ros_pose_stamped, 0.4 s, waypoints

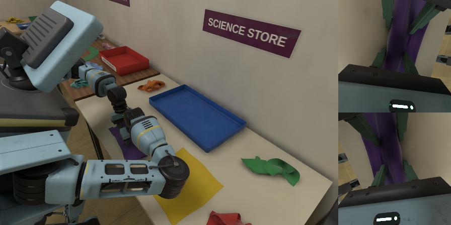R 430 -39 19, 5 31 -95, 99 -14 1, 45. L 440 31 19, -5 -31 -95, -99 15 0, 45. Base. Camera 125 -643 714, 53 58 -62, 75 -66 2
right_pose: {position: {x: 0.4296, y: -0.0391, z: 0.0188}, orientation: {x: -0.744, y: -0.649, z: -0.123, w: 0.101}}
right_gripper: {position: 0.0449}
left_pose: {position: {x: 0.4399, y: 0.0309, z: 0.0189}, orientation: {x: 0.643, y: -0.749, z: 0.103, w: 0.120}}
left_gripper: {position: 0.0449}
base: {forward: 0.0000, left: 0.0000, turn_left: 0.000}

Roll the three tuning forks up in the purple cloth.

right_pose: {position: {x: 0.4296, y: -0.0391, z: 0.0192}, orientation: {x: -0.745, y: -0.649, z: -0.120, w: 0.102}}
right_gripper: {position: 0.0408}
left_pose: {position: {x: 0.4412, y: 0.0306, z: 0.0189}, orientation: {x: 0.644, y: -0.749, z: 0.102, w: 0.117}}
left_gripper: {position: 0.0419}
